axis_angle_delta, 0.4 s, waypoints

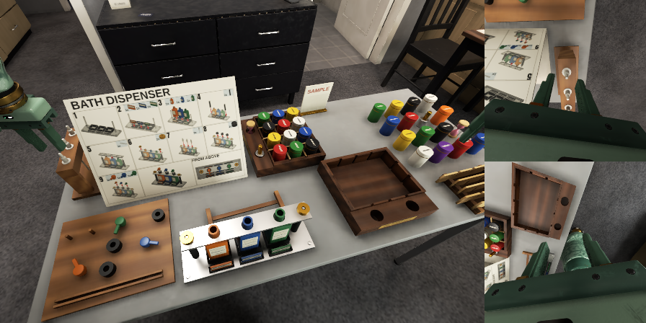R 416 -423 310, 1 0 -100, -71 -71 -1, 59. L 529 464 191, -1 -1 -100, -2 100 -1, 37. Base. Head 0 51. Camera 153 0 592, 63 0 -78, 0 -100 0

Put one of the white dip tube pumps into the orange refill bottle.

right position: 0.0 0.0 0.0
left position: 0.3 0.4 -0.2; rotation: 0.75 -0.23 0.62 0.9
base: 0.0 0.0 0.0
